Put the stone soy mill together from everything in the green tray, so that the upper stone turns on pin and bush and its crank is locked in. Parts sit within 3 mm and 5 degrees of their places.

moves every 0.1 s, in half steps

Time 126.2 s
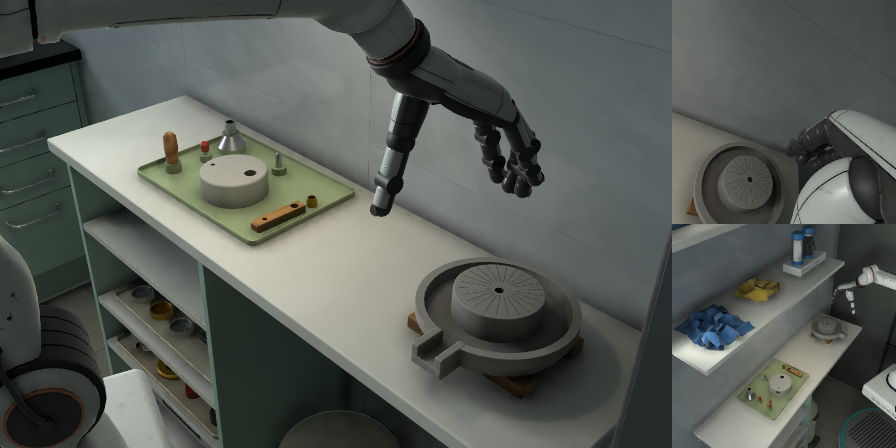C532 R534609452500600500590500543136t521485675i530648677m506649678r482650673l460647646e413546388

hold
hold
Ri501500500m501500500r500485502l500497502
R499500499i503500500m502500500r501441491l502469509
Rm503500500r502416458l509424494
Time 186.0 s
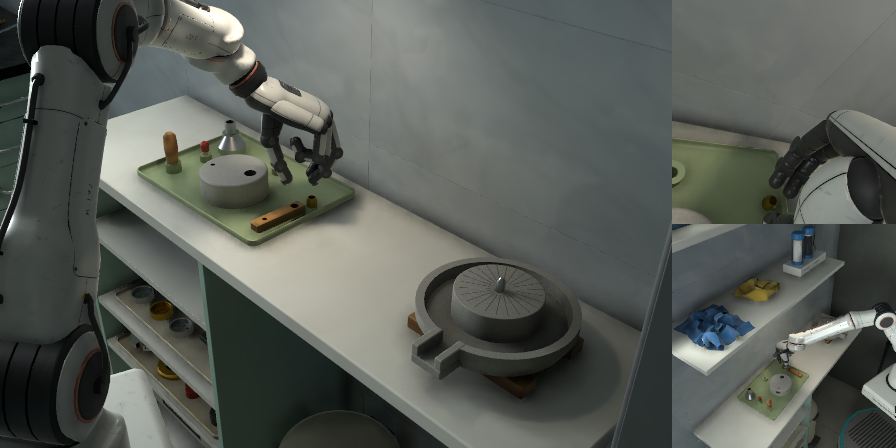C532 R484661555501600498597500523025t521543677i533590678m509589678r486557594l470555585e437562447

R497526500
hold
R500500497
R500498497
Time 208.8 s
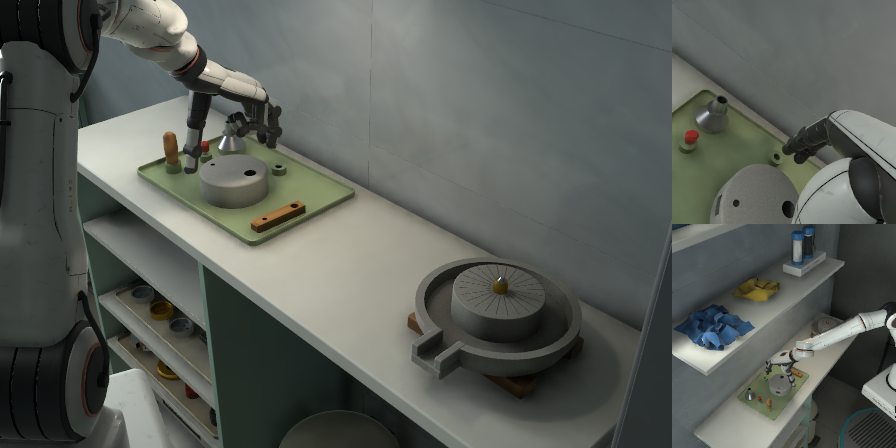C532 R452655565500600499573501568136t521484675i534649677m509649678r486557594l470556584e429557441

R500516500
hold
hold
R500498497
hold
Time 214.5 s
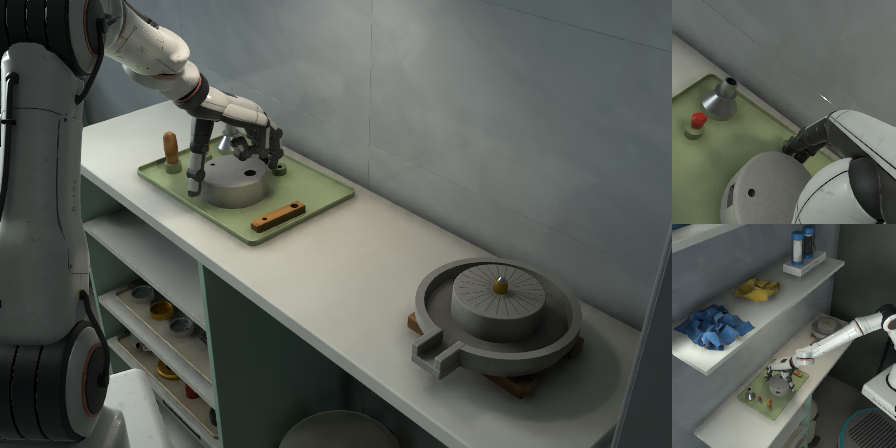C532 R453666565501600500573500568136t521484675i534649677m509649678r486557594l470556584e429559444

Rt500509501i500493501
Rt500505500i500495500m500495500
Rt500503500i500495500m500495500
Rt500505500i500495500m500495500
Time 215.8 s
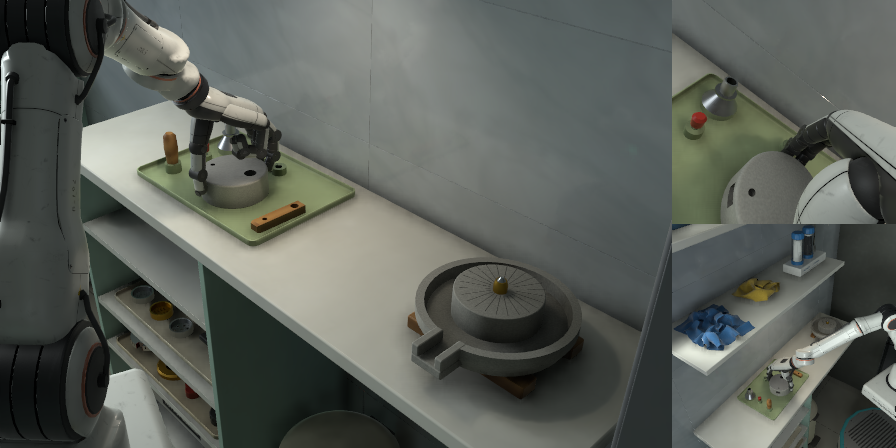C532 R453666565501600500573500568117t521498676i534637678m509638678r486557589l470557579e429559444

Rr500501496l500501497
Rr499501496l500501497
Rt500518501i500491501m500491500r499501496l500501497
Rt501531501i499485502m500485500r499501497l500501497
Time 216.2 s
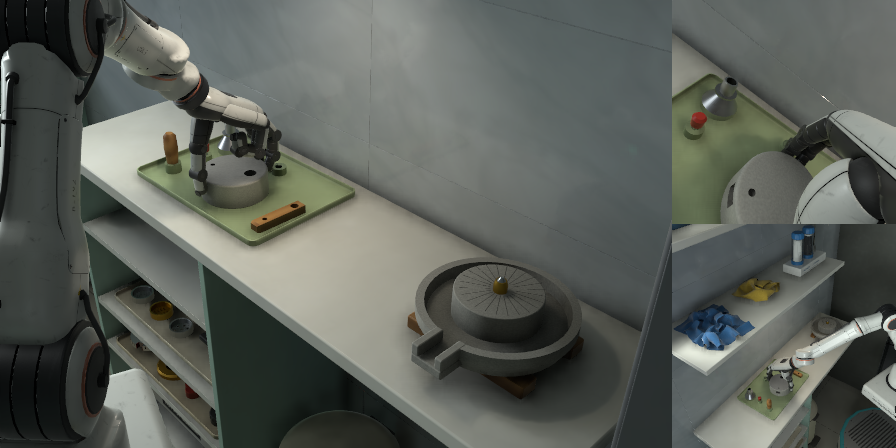C532 R453666565501600500573500568117t521498676i534637678m509637678r486558583l469558575e429559444

Rt502542499i499479502m500480499r500502498
Rm500480499r500502498l500501498
Rt502543498i499478501m500479499r500502498
R501496499
R501492499r499501498
R501488499
R500484500
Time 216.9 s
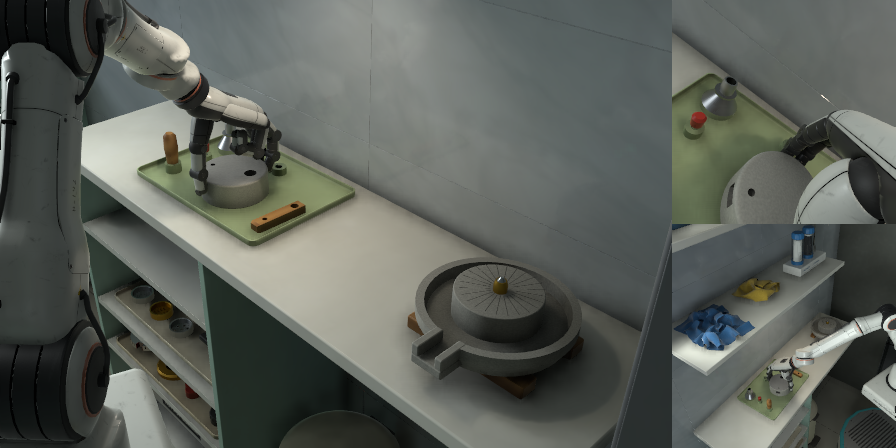C532 R453666565501600499573500568116t522499677i534636678m509637678r485561580l469559572e429559444

R500480500
R499476499501498501500
R499468499
R500462497
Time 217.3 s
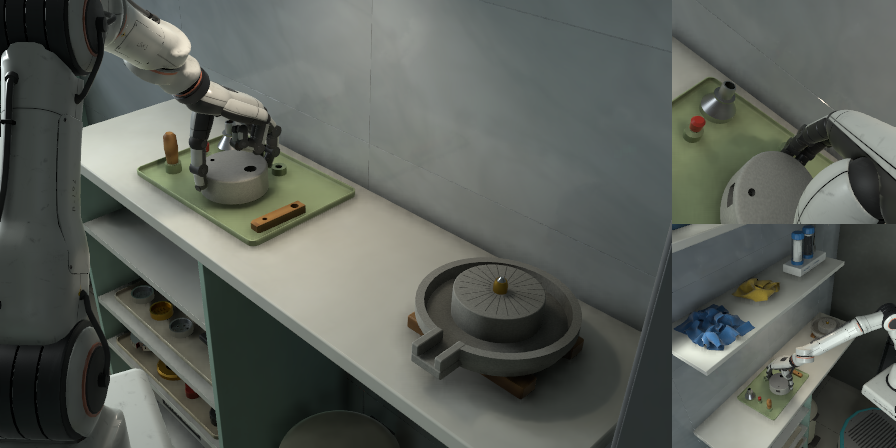C532 R453663565500600500572500569116t522499677i534636678m509637678r485561579l469559572e430558443

R502440496
R506428492
R521424478501502499500
R540432460500504500500
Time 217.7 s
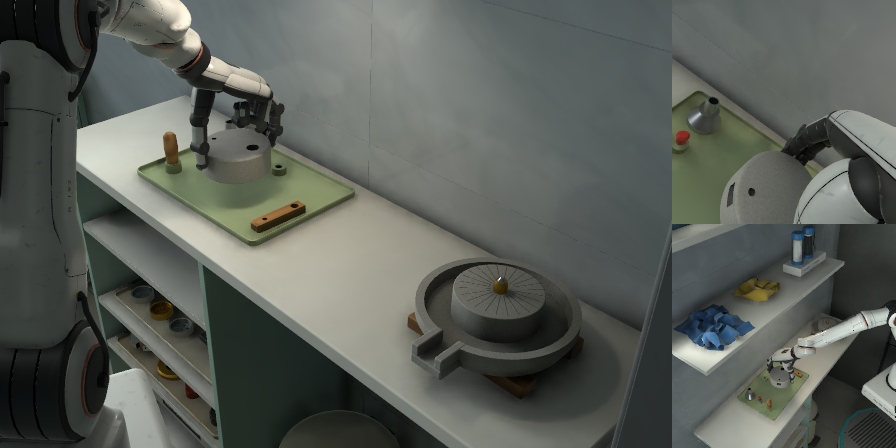C532 R456651562501600500573499568116t522499677i534636678m509637678r485561579l469559572e430555438

R559438443500506500500
R570446432500508500500
R575454425500510500500
R576460423499510499500
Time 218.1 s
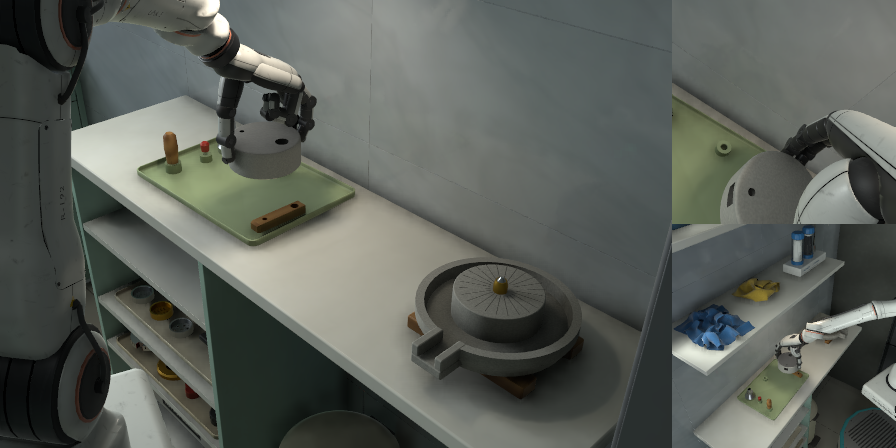C532 R471642547500600501577499564116t522499677i534636678m509637678r485561579l469559572e433550425

R578466422497510500500
R577470425497510500500
R579472423499510499500
R578474422499510499500
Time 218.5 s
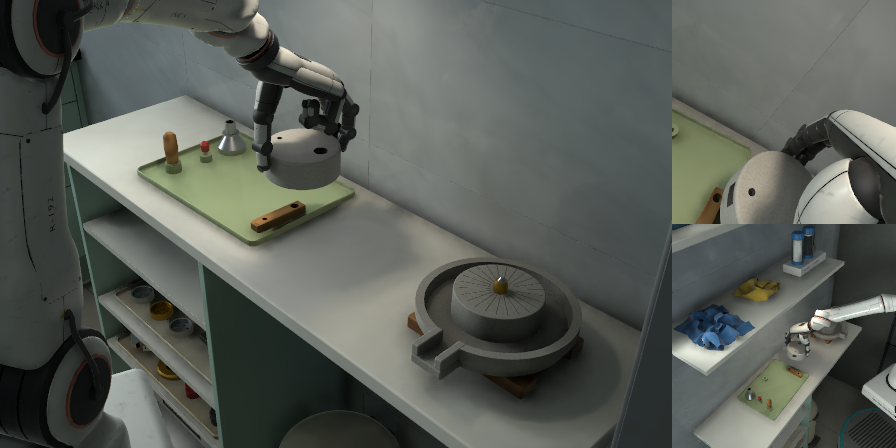C532 R488638531500600500581500558116t522499677i534636678m509637678r485561579l469559572e434547413

R579476421499510499500
R580476422499510499500
R579478423499510499500
R578480422499510499500
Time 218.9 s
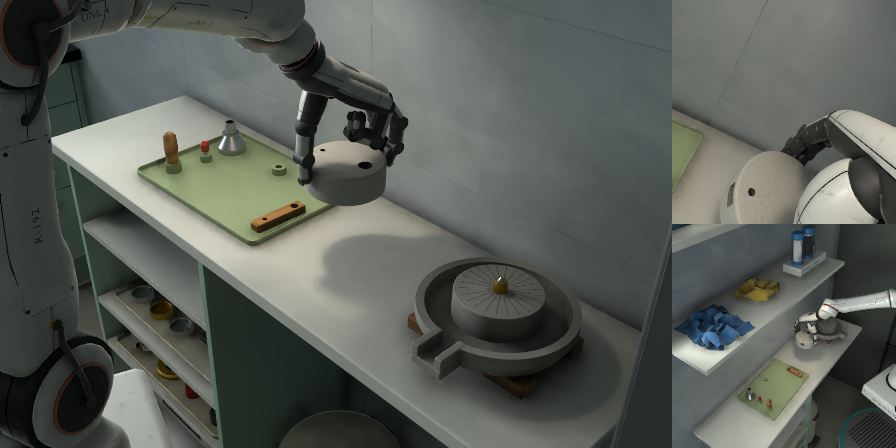C532 R506635514499600500586501552116t522499677i534636678m509637678r485561579l469559572e433545405

R579484421499510499500
R579484421500510497500
R578486422500510497500
R579484421499510499500
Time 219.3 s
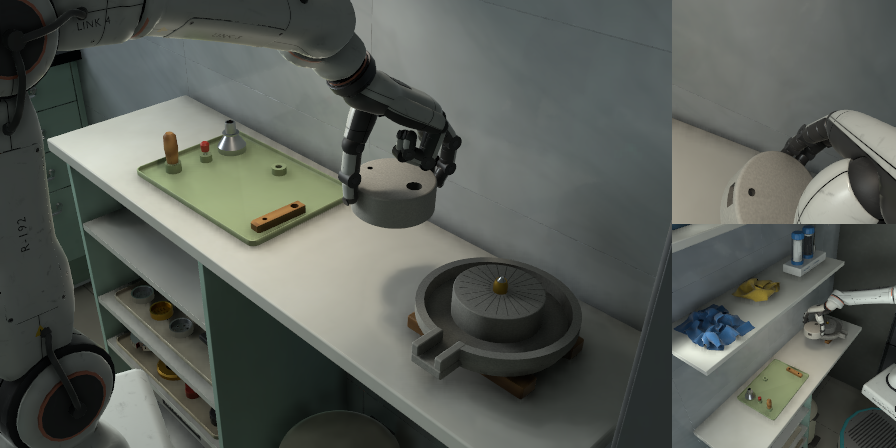C532 R524634497499600500589500546116t522500677i534636678m509637678r485561579l469559572e432545401

R579486421499510499500
R579490421499510499500
R578492422499510496500
R579492423499510496500
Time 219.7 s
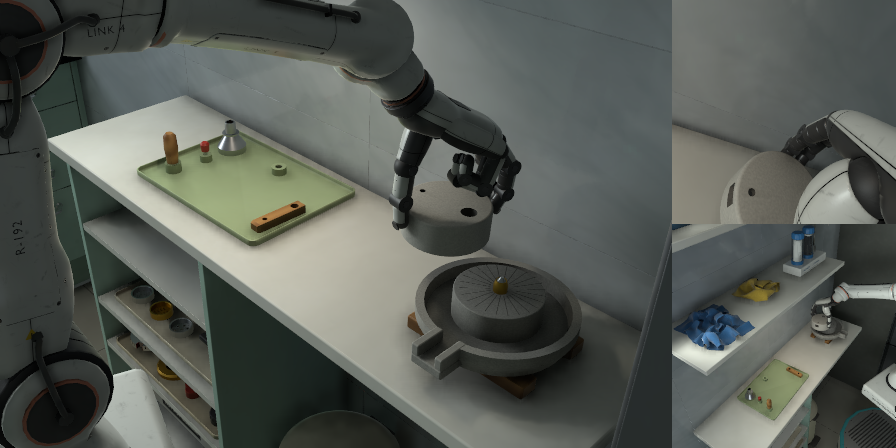C532 R539634483499600500592501540116t522499677i534636678m509637678r485561579l469559572e434545400

R575494427499510499500
R566498433499508499500
R551502447
R538500459
